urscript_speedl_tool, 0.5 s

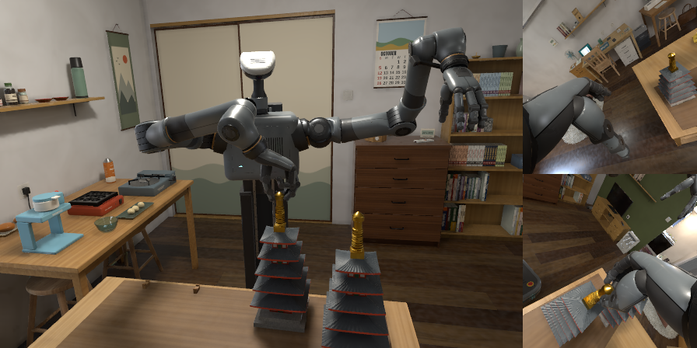R 34 307 868, 1 100 1, 97 -1 24, 21, tips 17 27 124, 25 66 125, 6 64 125, -13 40 66. L 482 137 892, -1 100 0, 2 0 100, 96, tips 17 13 122, 29 -106 123, 6 -107 125, -18 -107 121. Base. Camera 681, -1 28 96, 100 4 0

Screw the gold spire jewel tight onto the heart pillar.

speedl(in_tool([0.001, -0.001, -0.001, 0.00, 0.01, 0.19]), a=5) # right
rq_move(251) # right
set_thumb([0.006, 0.055, -0.024]) # right
set_index([-0.002, -0.030, -0.012]) # right
set_middle([0.000, -0.027, -0.015]) # right
set_ring([0.000, 0.000, -0.009]) # right
speedl(in_tool([0.000, 0.000, 0.000, 0.00, 0.00, 0.00]), a=5) # left
rq_move(0) # left
set_thumb([0.000, 0.000, 0.000]) # left
set_index([0.000, 0.000, 0.000]) # left
set_middle([0.000, 0.000, 0.000]) # left
set_ring([0.000, 0.000, 0.000]) # left
set_base([0.000, 0.000, 0.000])
